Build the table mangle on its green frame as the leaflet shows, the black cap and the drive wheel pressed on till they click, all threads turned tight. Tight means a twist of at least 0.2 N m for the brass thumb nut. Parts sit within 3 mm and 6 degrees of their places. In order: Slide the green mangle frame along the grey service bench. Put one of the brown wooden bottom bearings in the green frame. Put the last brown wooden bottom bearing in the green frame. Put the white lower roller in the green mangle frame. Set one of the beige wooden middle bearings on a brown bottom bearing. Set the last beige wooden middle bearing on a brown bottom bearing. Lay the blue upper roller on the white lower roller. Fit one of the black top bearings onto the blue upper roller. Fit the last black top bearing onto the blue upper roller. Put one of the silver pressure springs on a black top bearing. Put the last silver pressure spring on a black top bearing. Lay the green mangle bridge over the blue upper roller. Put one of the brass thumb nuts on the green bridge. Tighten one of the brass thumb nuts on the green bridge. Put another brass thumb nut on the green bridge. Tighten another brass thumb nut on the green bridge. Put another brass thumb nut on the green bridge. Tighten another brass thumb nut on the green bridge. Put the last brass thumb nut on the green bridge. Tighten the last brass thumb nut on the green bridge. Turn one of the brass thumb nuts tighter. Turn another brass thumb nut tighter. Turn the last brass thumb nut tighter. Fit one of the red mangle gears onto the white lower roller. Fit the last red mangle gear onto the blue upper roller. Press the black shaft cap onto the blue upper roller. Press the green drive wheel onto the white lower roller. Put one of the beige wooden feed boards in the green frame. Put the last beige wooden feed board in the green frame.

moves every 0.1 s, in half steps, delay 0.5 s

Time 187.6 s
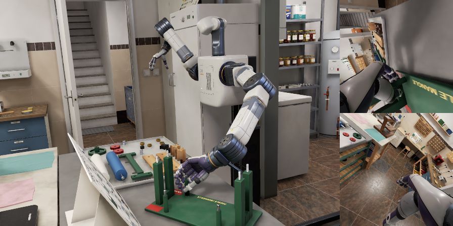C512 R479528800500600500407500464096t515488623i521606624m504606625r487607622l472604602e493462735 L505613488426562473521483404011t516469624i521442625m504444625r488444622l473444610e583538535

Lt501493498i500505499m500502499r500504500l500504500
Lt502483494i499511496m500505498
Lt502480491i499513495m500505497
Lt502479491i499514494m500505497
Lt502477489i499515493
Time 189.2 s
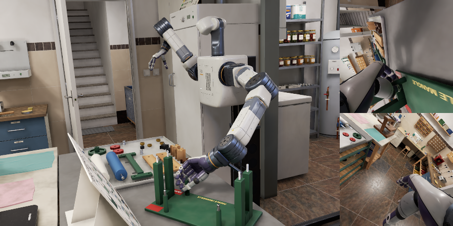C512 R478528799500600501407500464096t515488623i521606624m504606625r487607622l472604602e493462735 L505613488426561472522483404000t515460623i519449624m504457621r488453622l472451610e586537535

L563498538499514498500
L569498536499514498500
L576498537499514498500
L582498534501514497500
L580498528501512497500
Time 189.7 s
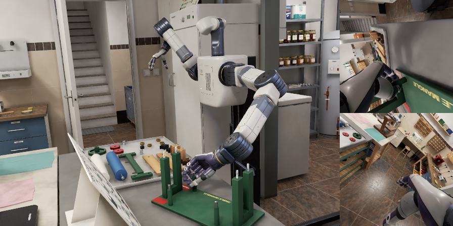C512 R479528799500600500407500464096t515488623i521606624m504606625r487607622l472604602e493462735 L513613496424562478515484402000t515460623i520449624m504458621r488453622l472451610e595536536

L582500522498512497500
L582500518498512497500
L584500514498512497500
L587500510499510498500
L589500507499510498500
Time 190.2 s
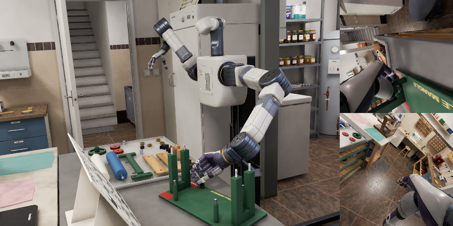C512 R478528799500600500407501464096t515488623i521606624m504606625r487607622l472604602e493462735 L520613500422561487503484401000t515460623i520449624m504458621r488453622l472451610e600535537

L588500505498508497500
L573500502498504497500
hold
hold
hold
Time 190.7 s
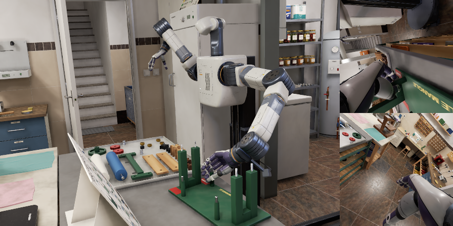C512 R478528800501600500407501464096t515488623i521606624m504606625r487607622l472604602e493462735 L529613503421561496493484402000t514459623i520447625m504457621r488453622l472451610e604535538

L538500499
L527500498t503480491i500511495m501502499
L504500500t499500500i500501500m500501500
L493500500t500502500i500498500m499498500r500498500l500498500
Lt499504500i499496500m499496500r500495500l500496500
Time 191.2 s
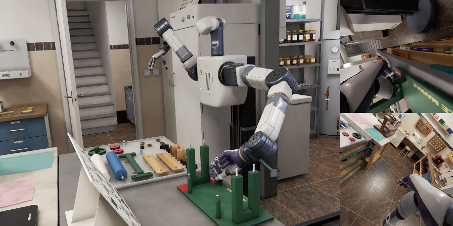C512 R478528800500600500407500464096t515488623i521606624m504606625r487607622l472604602e493462735 L536613504421561500488484402000t514458623i520446625m504457621r488453622l472451610e606535538

L509488499t499511500i500490499m499488501r499483500l500487500
L535468501t499518501i500480499m498478503r500477500l500477500
L547438501i501484500m500478503r500484500l500483500
L545414502i500492501m501484502r501490500l501491500
L528398500i500500501m501491501r500495500l500495499
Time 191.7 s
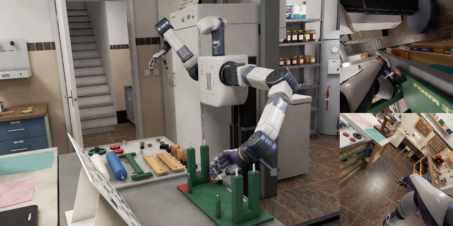C512 R480528800500600500407500464096t515488623i521606624m504606625r487607622l472604602e493462735 L536613504422562499489484402000t515460623i520444625m504456622r488452622l472450610e605535538

L512394500t501502500m501496500
L500402500m501498500
L497420499
L498446501
L500474500
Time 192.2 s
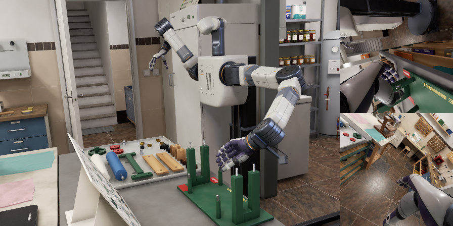C512 R480528800500600500407500464096t515488623i521606624m504606625r487607622l472604602e493462735 L543601504422562498489483402034t514477624i521426625m503430625r488430622l473429610e615533541

L500492500
hold
hold
hold
hold
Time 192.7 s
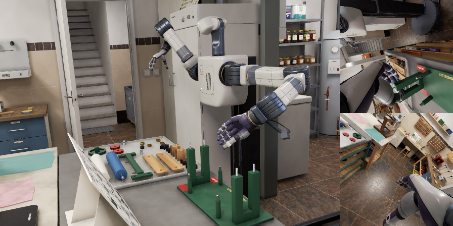C512 R479528800500600500407500464096t515488623i521606624m504606625r487607622l472604602e493462735 L544582504422562498489483402036t515478624i521427626m504428625r487427622l472425609e622532545

Le501492497
Re498498501 Le497484499
hold
Re501502502 Le496482498
hold
Re501500497 Le495478499
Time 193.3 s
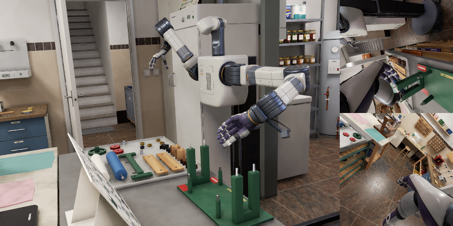C512 R479528800500600500407500464096t515488623i521606624m504606625r487607622l472604602e493462735 L544581504422562498489483402036t515478624i521427626m504428625r487427622l472425609e623532545

hold
Le492478498
hold
Le492476498
hold
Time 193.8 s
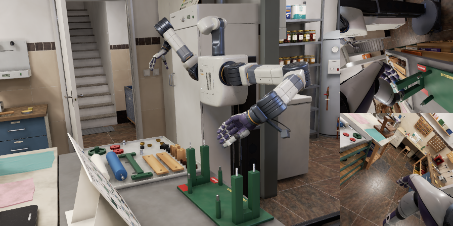C512 R479528800500600500407500464096t515488623i521606624m504606625r487607622l472604602e493462735 L544581504422562498489484402036t515478624i521427626m504428625r487427622l472425609e622529544

Le493476500
Le489476497
hold
Le490478499
Le487474498
